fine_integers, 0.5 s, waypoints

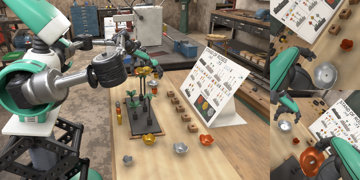R 494 120 203, -1 4 -100, 92 38 1, 69, tips 15 5 124, 24 91 125, 6 88 125, -10 41 59, -21 40 54. L 601 345 76, 0 0 -100, -90 43 0, 86, tips 15 3 124, 24 -97 125, 7 -98 125, -10 -41 66, -22 -39 60. Base. Camera 360 -895 598, 9 89 -44, 99 -12 -4
49448,12033,20340,-17317,-25841,-420,6919,1538,526,12427,2378,9089,12517,619,8803,12543,-974,4130,5913,-2113,4043,5385,60102,34548,7614,-16793,26521,-31,8598,1504,342,12443,2353,-9732,12524,653,-9781,12498,-985,-4057,6605,-2159,-3884,5968,0,0,0

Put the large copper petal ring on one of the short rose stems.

49464,11982,20349,-17415,-25894,-405,7068,1536,424,12424,2367,9181,12510,619,8901,12542,-988,4131,5881,-2137,4045,5476,60093,34346,5907,-16792,26520,-29,8621,1502,413,12437,2350,-9751,12521,645,-9770,12486,-988,-4060,6550,-2137,-3886,5972,-27,32,7
